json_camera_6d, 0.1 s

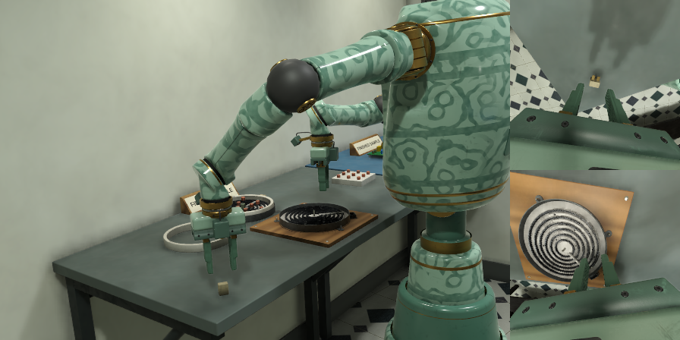R 205 46 1677, 8 98 21, 33 -22 92, 24. L -73 207 1228, 6 97 24, 97 -12 22, 40. Base. Camera 551, -7 -97 -23
{"right": {"position": [0.205, 0.046, 1.677], "rotation": [-0.942, 0.001, 0.335, 0.327, -0.222, 0.919], "gripper": 0.024}, "left": {"position": [-0.073, 0.207, 1.228], "rotation": [-0.240, -0.215, 0.947, 0.969, -0.117, 0.219], "gripper": 0.040}, "base": [0.000, 0.000, 0.000]}

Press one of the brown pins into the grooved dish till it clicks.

{"right": {"position": [0.228, 0.034, 1.725], "rotation": [-0.940, 0.006, 0.341, 0.331, -0.226, 0.916], "gripper": 0.024}, "left": {"position": [-0.073, 0.206, 1.228], "rotation": [-0.240, -0.215, 0.947, 0.969, -0.116, 0.220], "gripper": 0.040}, "base": [0.000, 0.000, 0.000]}
